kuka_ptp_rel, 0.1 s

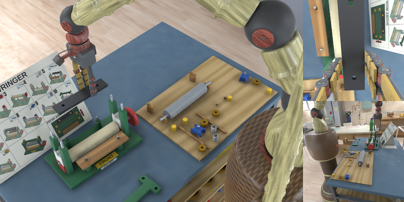R joints -19 34 24 70 0 52 113, 686 226 1110, -1 -1 -100, 100 -6 -1, 43. Torso joints 413. Base. Camera -245 782 2110, 52 -47 -71, -70 -71 -4

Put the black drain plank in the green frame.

PTP_REL {A1 -0.24, A2 2.08, A3 0.52, A4 -1.00, A5 0.03, A6 -1.61, A7 0.23}
GRIP(34.0)
